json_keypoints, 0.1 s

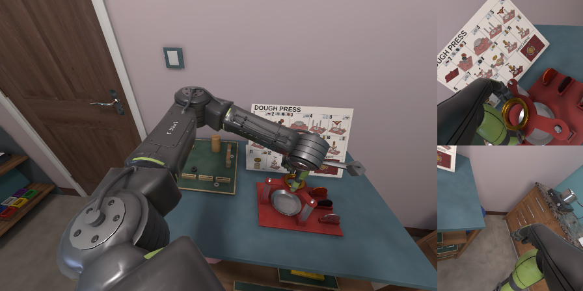R 423 -295 251, 0 0 -100, 100 0 0, 96, tips 15 -12 123, 21 106 124, 4 106 125, -13 107 122, -28 104 102. L 496 188 148, 0 0 -100, -89 -45 0, 58, tips 15 -10 124, 24 -83 125, 6 -82 125, -10 -43 55, -22 -42 50. Base. Head 51 38. Camera 77 66 573, 50 61 -62, 77 -63 0
{"right": {"points": [422.8, -295.6, 371.1, 364.6, -295.4, 251.2, 480.6, -295.5, 251.0], "thumb": [15.0, -12.0, 123.1], "index": [21.1, 105.6, 124.2], "middle": [4.0, 106.3, 125.3], "ring": [-12.5, 106.7, 121.6], "little": [-28.1, 104.4, 102.2]}, "left": {"points": [495.9, 188.7, 267.6, 461.2, 170.8, 147.7, 530.5, 205.5, 147.5], "thumb": [15.0, -9.8, 124.5], "index": [23.9, -82.9, 125.3], "middle": [6.1, -81.7, 125.1], "ring": [-9.9, -42.7, 55.5], "little": [-21.9, -42.0, 50.4]}, "base": [0.0, 0.0, 0.000], "head": [0.886, 0.665]}

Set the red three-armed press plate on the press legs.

{"right": {"points": [422.9, -295.5, 371.1, 364.7, -295.3, 251.2, 480.7, -295.3, 251.0]}, "left": {"points": [495.7, 188.7, 266.8, 455.5, 168.1, 147.0, 535.5, 208.0, 146.6], "thumb": [15.0, -1.8, 124.5], "index": [23.9, -90.9, 125.3], "middle": [6.1, -89.7, 125.1], "ring": [-9.9, -41.7, 57.5], "little": [-21.9, -41.0, 51.4]}, "base": [-0.2, 0.1, 0.000]}
